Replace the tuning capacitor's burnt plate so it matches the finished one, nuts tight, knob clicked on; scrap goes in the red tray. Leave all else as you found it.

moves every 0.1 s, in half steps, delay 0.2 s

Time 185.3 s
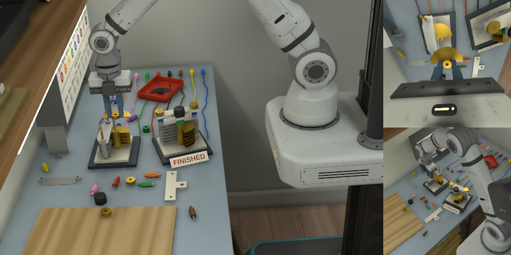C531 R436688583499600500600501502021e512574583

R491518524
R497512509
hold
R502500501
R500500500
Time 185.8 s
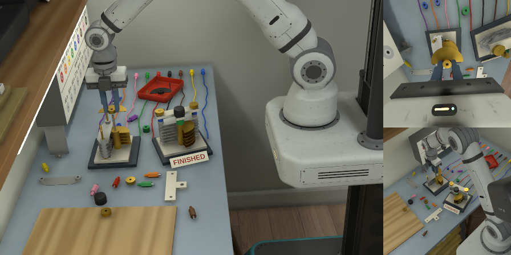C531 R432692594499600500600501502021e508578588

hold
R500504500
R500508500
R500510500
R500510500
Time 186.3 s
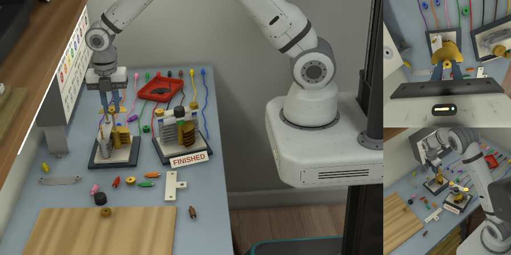C531 R432692594499600500600501502021e508578588

R500510500
R502510501
R502510501
R500510500
R500510500
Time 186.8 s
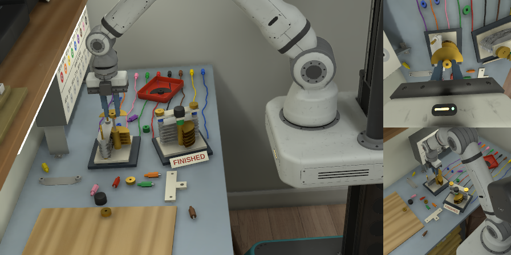C531 R432695594499600500600501502021e506579588

R500510500
R501510498
R501510498
R500510500
R502510501
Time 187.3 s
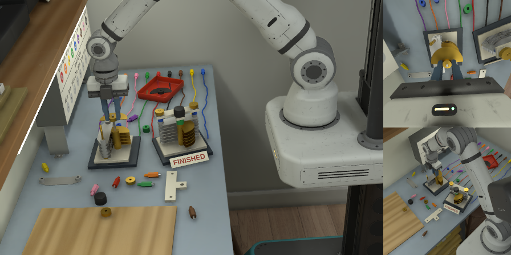C531 R432698594499600500600501502021e505581588

R500510500
R500510500
R500510500
R502510501
R500510500
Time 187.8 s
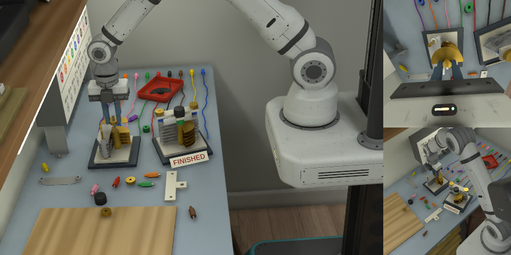C531 R432701594499600500600501502021e504582588

R500510500
R500510500
R500510500
R500510500
R500510500
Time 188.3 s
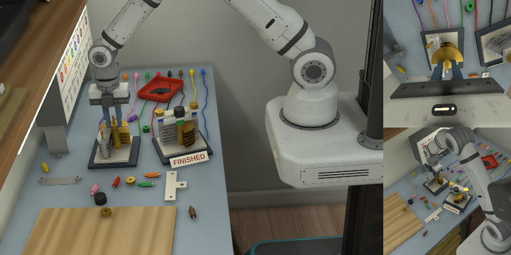C531 R432705594499600500600501502021e502583588

R500510500
R502508501
R502504501
hold
R500500500
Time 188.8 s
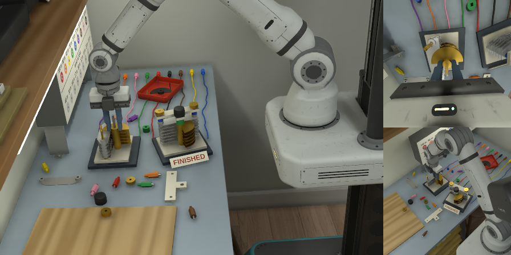C531 R432707594499600500600501502021e501585588

hold
R500500500500500500512
hold
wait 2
R500498500
R500482500
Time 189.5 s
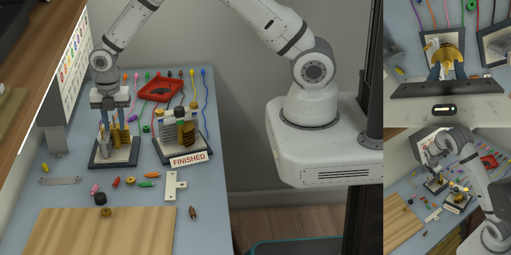C531 R432707594499600500600501502033e501585588

R500462500
R500438500
R496424494500500500497
R477436470
R453460442
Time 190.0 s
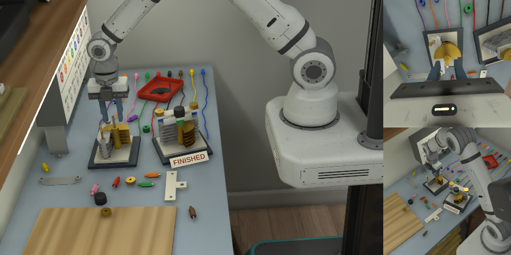C531 R432697594499600500600501502033e504581588

R436484424
R434502419
R440528425
R449556437
R460580452
